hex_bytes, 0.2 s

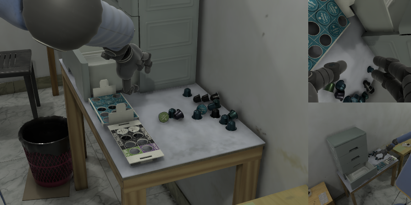R -51 573 1274, 21 71 67, 36 -69 62, 49, tips 0 -37 176, 15 36 178, -15 35 178. Base. Camera 695, 0 46 89, 100 0 0

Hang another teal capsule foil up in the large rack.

61F83D85A9F57FC462AD5800800800800800800800800800800800800
